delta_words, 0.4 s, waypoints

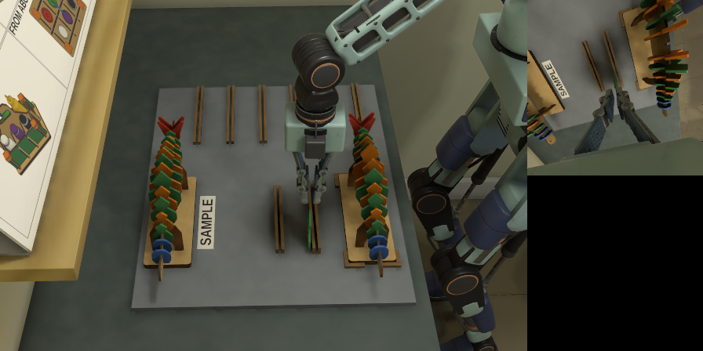R 75 945 874, 0 100 -1, 100 0 -2, 8. Base. Camera 1097, -1 72 70, 100 1 0

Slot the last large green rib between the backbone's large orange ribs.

R right 1 down 47 near 1 tipaway 0 open 12
